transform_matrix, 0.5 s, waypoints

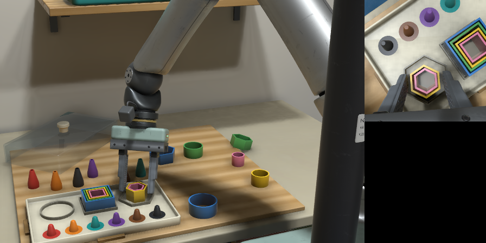R 410 270 44, -32 19 -93, 50 87 0, 48. Base. Camera -519 507 537, 88 -32 -35, -34 -94 0
matrix: -0.803 0.501 -0.322 0.410 0.465 0.865 0.187 0.270 0.373 0.001 -0.928 0.044; gripper: 0.048
base: 0.000 0.000 0.000

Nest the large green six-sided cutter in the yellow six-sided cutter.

matrix: -0.804 0.501 -0.320 0.410 0.465 0.865 0.186 0.269 0.370 0.001 -0.929 0.063; gripper: 0.045
